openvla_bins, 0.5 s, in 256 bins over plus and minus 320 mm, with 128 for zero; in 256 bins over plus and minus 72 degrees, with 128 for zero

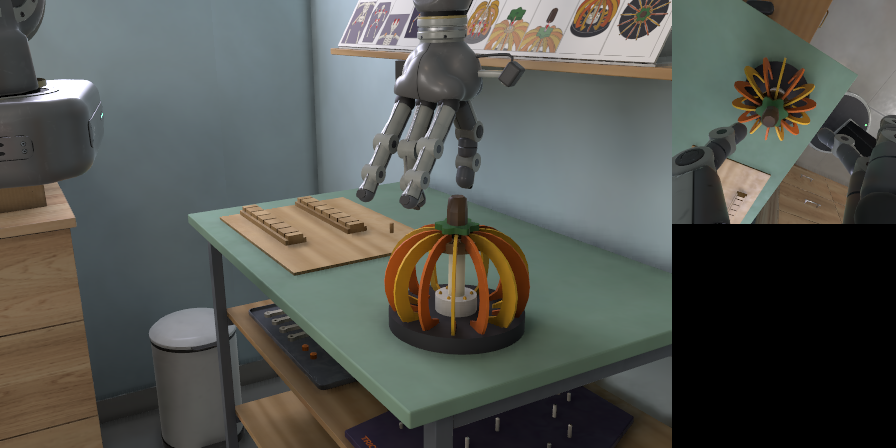R 135 -54 896, 4 96 29, -62 25 -74, 97, tips 0 -63 176, 30 122 159, 0 57 178, -30 122 159. Base. Camera 414, -3 -96 -29

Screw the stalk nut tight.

117 122 121 129 128 128 184 128 128 128 128 129 127 128 128 128 128 129 127 128 128 128
